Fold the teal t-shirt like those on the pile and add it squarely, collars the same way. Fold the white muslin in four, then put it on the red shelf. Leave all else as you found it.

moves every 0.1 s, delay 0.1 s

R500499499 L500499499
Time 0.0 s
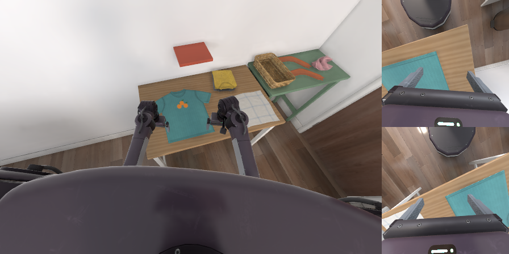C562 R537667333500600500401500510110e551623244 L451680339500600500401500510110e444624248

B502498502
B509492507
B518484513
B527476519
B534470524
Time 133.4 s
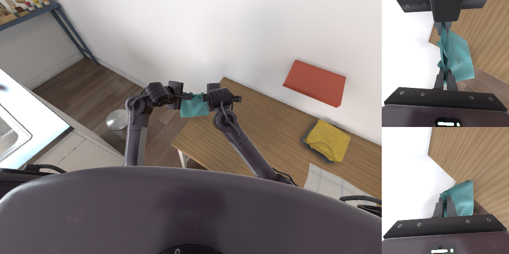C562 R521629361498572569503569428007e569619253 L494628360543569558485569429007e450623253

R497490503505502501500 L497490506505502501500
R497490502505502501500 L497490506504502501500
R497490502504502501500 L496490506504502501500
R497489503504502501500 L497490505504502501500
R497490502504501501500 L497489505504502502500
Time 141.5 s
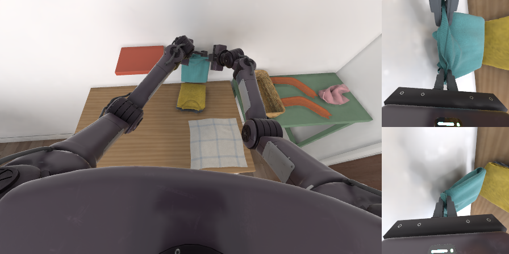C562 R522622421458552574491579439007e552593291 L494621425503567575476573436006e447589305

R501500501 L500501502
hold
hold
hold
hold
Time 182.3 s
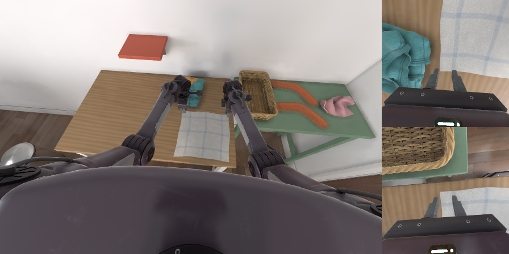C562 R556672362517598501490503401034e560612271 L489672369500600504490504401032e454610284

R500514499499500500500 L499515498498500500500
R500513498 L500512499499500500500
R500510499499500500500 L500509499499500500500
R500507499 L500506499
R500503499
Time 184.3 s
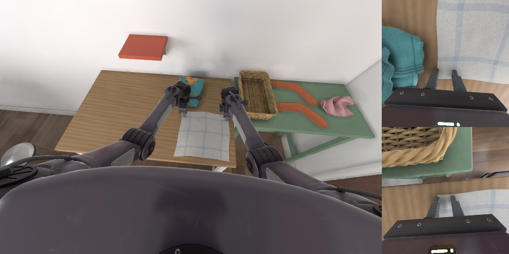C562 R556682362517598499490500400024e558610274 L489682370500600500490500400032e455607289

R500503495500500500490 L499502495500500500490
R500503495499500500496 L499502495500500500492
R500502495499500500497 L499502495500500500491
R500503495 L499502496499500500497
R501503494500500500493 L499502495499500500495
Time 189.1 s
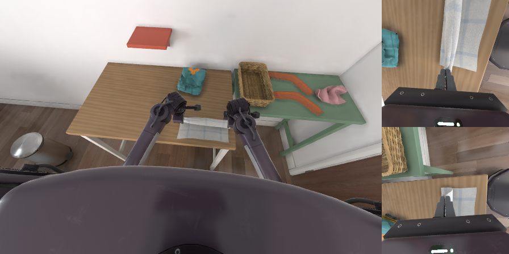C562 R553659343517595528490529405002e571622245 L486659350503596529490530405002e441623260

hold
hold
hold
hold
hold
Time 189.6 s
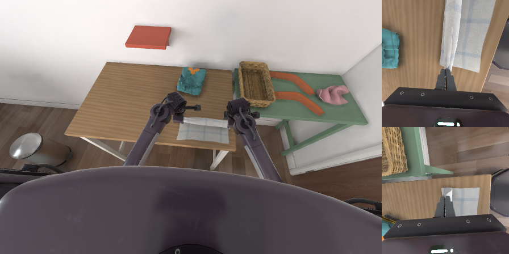C562 R553659341516595527490529405002e571621241 L486659348503596529491529405002e440623256

hold
hold
R500499499 L500499499
hold
R500500497501500500500 L499500497501500500500
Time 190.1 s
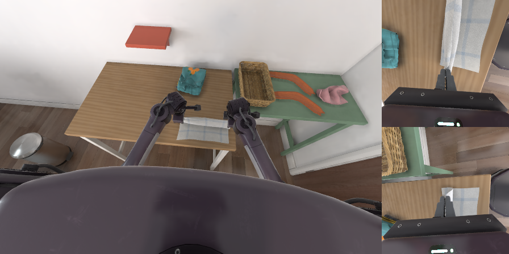C562 R553659341516595527490529405002e571621241 L486660348503596529491529405002e440622256

R499503495503500500500 L499503496503500500500
R499505493505500500500 L499505493505500500500
R499506490506499500500 L499507491506500499500
R499508489507499500500 L499508490507500499500
R499509489508500500500 L499509489508500499500
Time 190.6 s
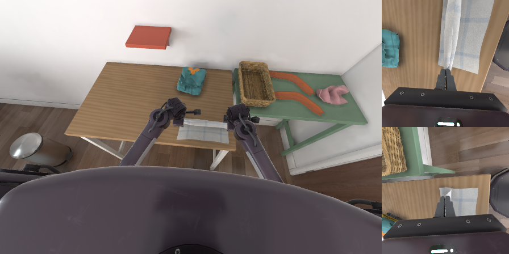C562 R553661339516593533491535407002e575621236 L486662346504594535491535407002e433622254

R499509489509500500500 L499509490508500499500
R499510490509500500500 L499510490508501499500
R499510490508499501500 L499510491508501499500
R500511490507499501500 L499510491507500499500
R499511491507500500500 L499510491507500499500
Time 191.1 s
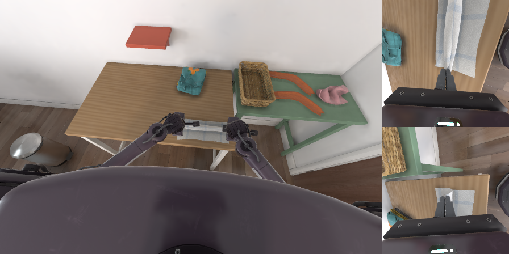C562 R552667333515587547491549413002e585618227 L486668341505587549491549413002e413616256

R499510491507500500500 L499511491507500499500
R499510492507499500500 L499511491507500500500
R499511492507499500500 L499511491507500500500
R499510493507499500500 L499510492507500499500e494491514
R499510493507500500500 L498510493506500499500e497494512
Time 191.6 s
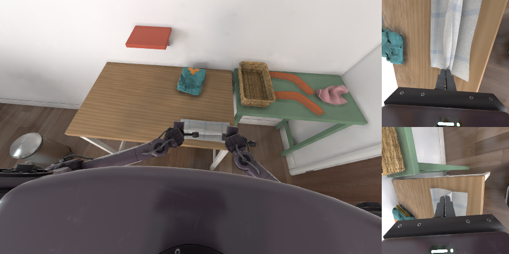C562 R552673329514580559492560420002e593613224 L485674336506580560492560420002e404609264

R499508494505500500500 L498508495505500500500
R500506496504500500500 L499506496504500500500
R500503497 L500503497
L500501498501500500500
hold
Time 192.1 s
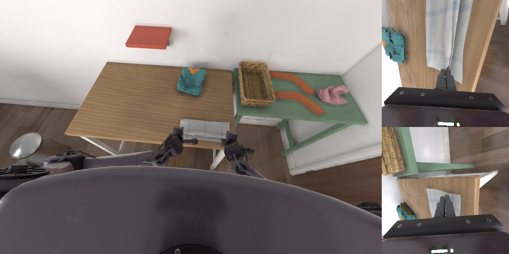C562 R552677327514574565492567426002e594612222 L485678334507575566492567426002e403607268

hold
R500499500 L499499500499500500500
R501499500499499500500 L499499500498500500500
R501500500497499501500 L498499499497499500500
R501500499496499501510 L498498499496499501505
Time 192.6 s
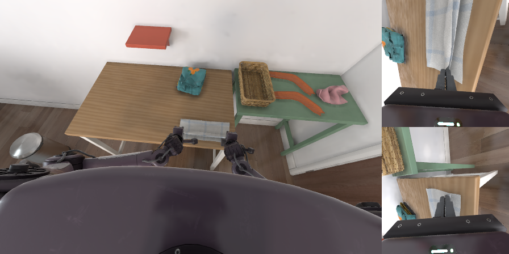C562 R552677327513575565492566425002e594612222 L485678334507575565492566425002e403607267

R501500499494499501505 L499499499494500501500
R502500499492499502508 L499500499492500501508
R500500499490499502500 L499500499490500501500e510513479
R499501498488499502506 L500500498488500501507e519519472
R500501497488499503500 L499502497487500502500
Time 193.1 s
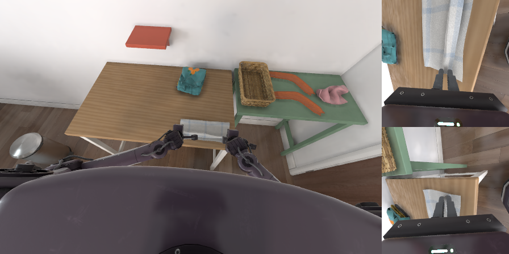C562 R552678327510583555492555417006e592613221 L484678334506583555492555417010e405610261

R500502497488499503504 L499502498488500502505
R500502498487500502500 L499502498488500501500
R500502499487500502503 L499502499487500501503
R500502500487500502500 L499502500487500502500
R500502500487500502503 L500502500487500502500
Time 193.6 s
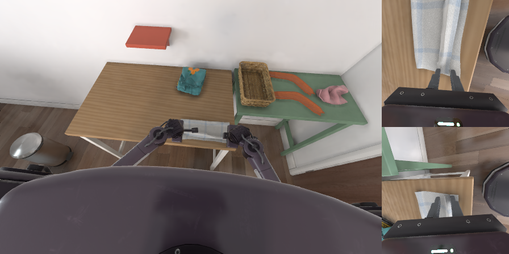C562 R552679326505594533491533406025e575621222 L484679334503594533490533406025e421620250

R500501500487499502500 L501501500487500501500
R499501500488500502500 L500501499488500501500
R499502499489500502500 L500501498489500501500
R499502497489500501500 L500501497489500502503
R499501495490500501500 L500501496490500502500
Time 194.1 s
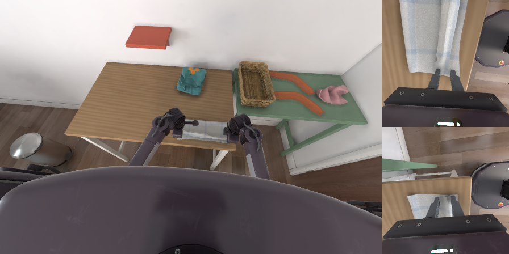C562 R552681326501600510490510401028e558624232 L484680333501600509490509401025e442623249

R499500495491500501500 L499501495492500501500
R499500493 L499500493495500500500
R499499492498500500500 L499499492498500500500
R499499489 L499499489
R499499488 L499499488
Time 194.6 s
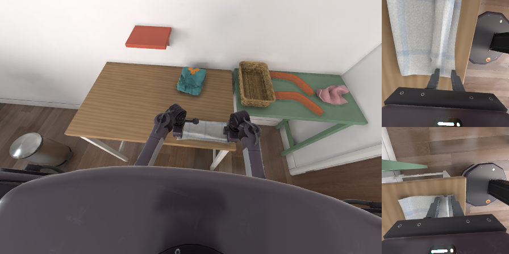C562 R552681323499600496490496401028e553624236 L484681330500600496490496401028e449623250

R499500487 L498500487499500500500
R499500487 L498500487
R498500487499500500500 L499500487
R498499487 L498499487
R499499488 L498499488
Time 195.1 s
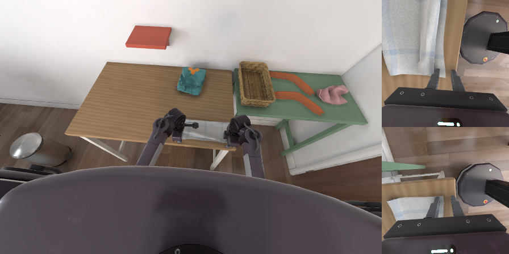C562 R551681317499600496490496401028e552624230 L483681324500600495490495401028e448624245

R499498489 L499498489
R499495489501500500500 L499495489
R499491490501500500503 L498492491501500500503
R499489493502500499500 L499490493502500500500
R499488497503500499504 L500487496503500500504
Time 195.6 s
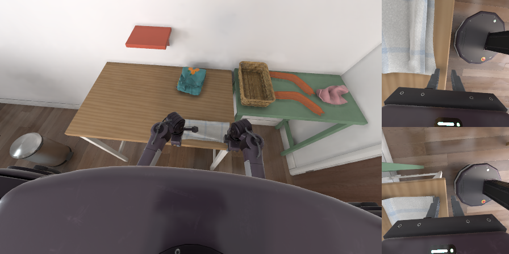C562 R551679311499600496490496401028e551623224 L482679318500600496490496401028e447624239

R500486499504500500500 L500485498504500500500
R500483500505500500500 L500483500505500500500
R500481500505500499500 L500482500505500499500
R500482500505500499500 L499482500505500499500e500499496
R500485501504500500500 L499484501504500500500e501500498
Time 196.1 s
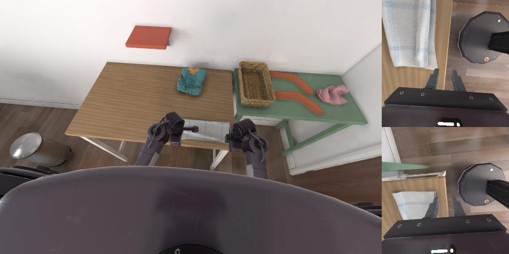C562 R551671310501600504490505401032e551623219 L482671318500600504490504401032e444623235

R500488501503500500503 L500488501503500500503e501500500
R500493500 L500494501e501500500
L500498500
hold
L500499499500500500503
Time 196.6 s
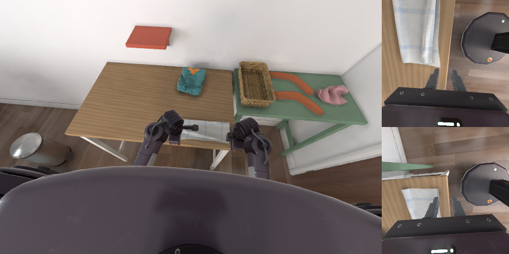C562 R551666311501600509490509401035e550622218 L482665318501600509490509401032e445623235

hold
hold
hold
R498500504499500500497 L502501506499500500497
R497501509498500500500 L505501514498500500492
R496503514497500500500 L507502522497500500500
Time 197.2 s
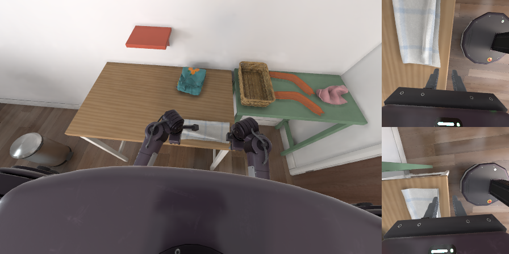C562 R550666312501600509490509401035e550623220 L483666320501600508490508401032e446623236

R496504518496500501500 L509503526497500500494
R496505518496501501489 L509504527496500500500
R495506516496501500484 L508505526496500500495
R496507514495500500500 L507505522496500500500
R498507511495500500500 L506506517496500501500
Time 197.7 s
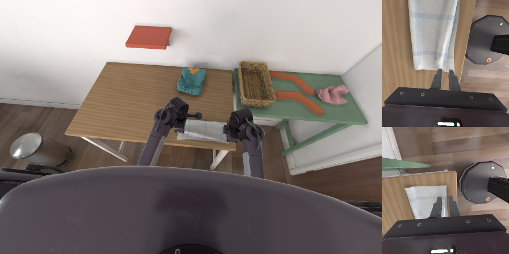C562 R548669321500600501489501401016e549624232 L487668333500600500490500401016e453623251

R499507509 L504507514
R500508507499500501500 L503509512499500500500
R500510506 L502511510
R500511505500500500497 L502511509500500500497
R500511504499500500500 L501512507499500500500
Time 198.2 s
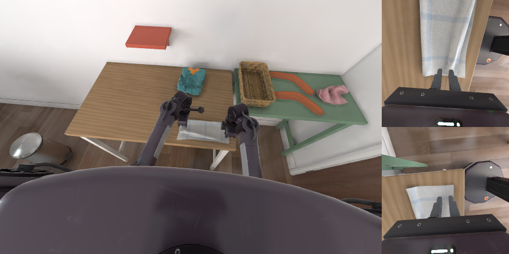C562 R548674326499600495490495401016e550623240 L490673342499600495490495401016e455620262

R500510503 L500512505
R500508501 L500510502
R499506499 L500507500
hold
R500500499 L500500499
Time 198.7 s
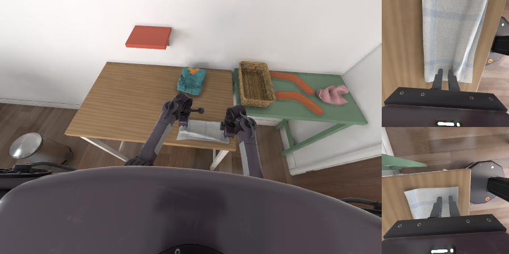C562 R548679328499600494490494401016e552623242 L490679344499600494490494401013e454619266

hold
hold
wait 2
R500502499499500500500 L499501498499500500500
R500506499 L499503496
R500507499499500499500 L500503497499500500500
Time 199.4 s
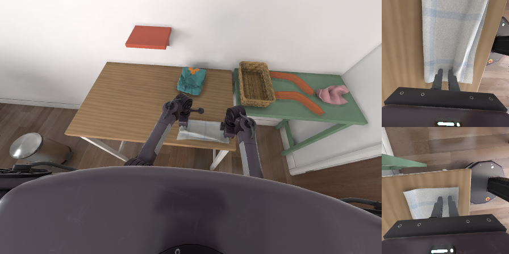C562 R548680328499600494490494401013e552623242 L490680344499600494490494401013e454619266

R500504499
R500502499 L499500499
R500502499
R500502499500500500506 L500500499500500500508
L500501499
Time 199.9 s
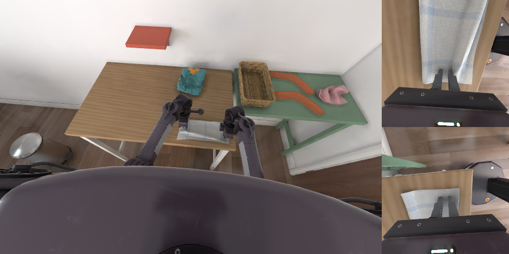C562 R548682328500600493490493401013e553623243 L490681344499600493490493401013e454619266

hold
hold
L500500499
L500501499
R499502498500500500506 L500502499501500500508
